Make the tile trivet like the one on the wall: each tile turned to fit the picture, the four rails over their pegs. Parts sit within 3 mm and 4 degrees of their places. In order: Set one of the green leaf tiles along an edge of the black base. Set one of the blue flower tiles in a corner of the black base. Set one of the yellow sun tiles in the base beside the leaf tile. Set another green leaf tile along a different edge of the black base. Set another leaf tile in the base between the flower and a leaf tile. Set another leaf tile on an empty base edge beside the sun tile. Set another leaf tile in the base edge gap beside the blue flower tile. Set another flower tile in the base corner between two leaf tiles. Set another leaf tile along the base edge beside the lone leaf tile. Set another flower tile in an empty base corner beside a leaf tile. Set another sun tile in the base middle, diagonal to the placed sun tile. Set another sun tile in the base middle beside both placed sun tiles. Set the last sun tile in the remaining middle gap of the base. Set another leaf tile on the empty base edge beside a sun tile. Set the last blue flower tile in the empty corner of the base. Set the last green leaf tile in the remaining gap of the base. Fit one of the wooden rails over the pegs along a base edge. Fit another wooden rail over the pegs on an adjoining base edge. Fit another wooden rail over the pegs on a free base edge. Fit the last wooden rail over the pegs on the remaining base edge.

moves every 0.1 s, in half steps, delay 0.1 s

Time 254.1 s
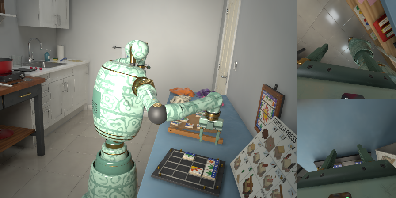C515 R584627529501600500594500465066e515585503 L487604735499600500545500411110e423571763

R513500604501496501500
R514500602
R515500604501498499500
R514500605503496500500
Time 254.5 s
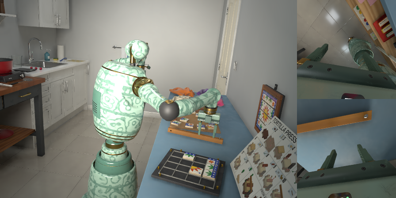C515 R587627554500600500595500468066e531580508 L487604735499600500545500411110e423571763

R513498604
R514500602503498500500
R515500604501498499500e575460550
R514498605501498499500e576458560
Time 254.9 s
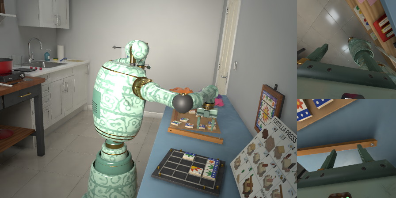C515 R590627577500600500595500470066e548572517 L487604735499600500545500411110e423570763

R514498605501498499500e570458566
R515500604503498500500e567468577
R517498605503496500500
R517500605
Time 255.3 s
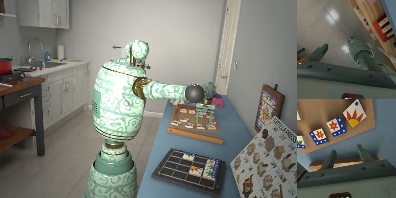C515 R593627600500600500596500472066e563564534 L487604735499600500545500411110e423571763

R514500605501498499500
R515500607500498500500
R517498605
R515498607501498499500
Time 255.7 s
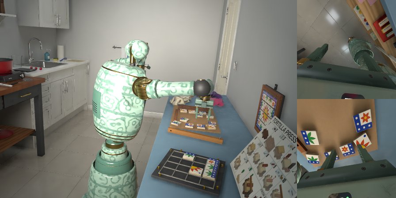C515 R596627620500600500596500473066e571562549 L487604735499600500545500411110e423571763

R515500604501496499500
R517500605
R517504605503498500500
R515506604
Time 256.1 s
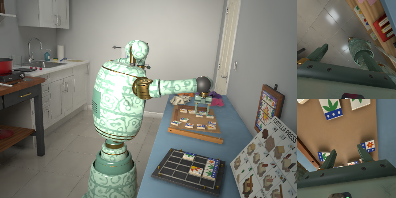C515 R598627643499600500597501475066e577562571 L487604735499600500545500411110e423571763

R514508594501498499500
R512510580501496499500
R509510565
R508510550501498499500
